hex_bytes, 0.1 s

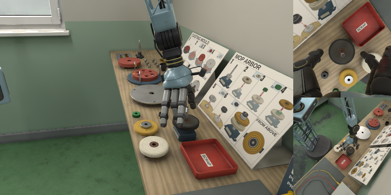R 156 415 707, 28 94 -19, -50 -2 -86, 117, tips 0 -71 176, 30 124 157, 0 69 178, -30 124 157. Base. Camera 1372, 1 45 89, 100 -2 0

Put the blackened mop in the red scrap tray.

800800800800800800398800800800800800800800800800800800800800800800
